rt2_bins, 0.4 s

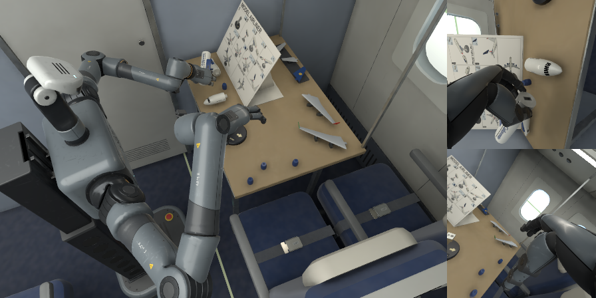R 474 -171 1217, 30 7 -95, 94 17 31, 96, tips 17 -13 122, 29 106 123, 6 107 125, -18 107 121. L 563 329 945, 23 62 -75, -82 54 19, 32, tips 18 -23 123, 26 -73 124, 6 -70 124, -14 -42 56. Base. Camera 210 -648 1939, 21 51 -84, 88 -47 -6

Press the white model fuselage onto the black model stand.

0 128 128 128 128 128 128 0 128 128 128 128 128 128 128 128 128 128 128 128 121 95 147 188 143 68 208 128 128 128 128 128 128 128 128 128 128 128 128 128 128 128
